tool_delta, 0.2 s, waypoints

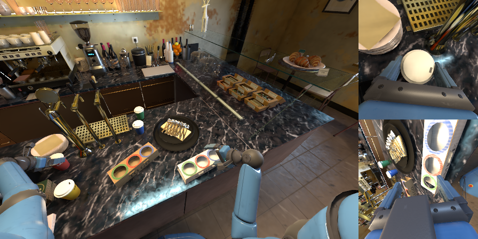R 175 617 373, -50 71 50, 49 71 -51, 94. L -740 705 396, 5 79 61, 100 0 -8, 81. Base. Head -5 43. Camera 1716, 0 69 73, 100 0 0

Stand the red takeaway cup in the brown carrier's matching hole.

R500500500 L509500486501500498497 B500500500
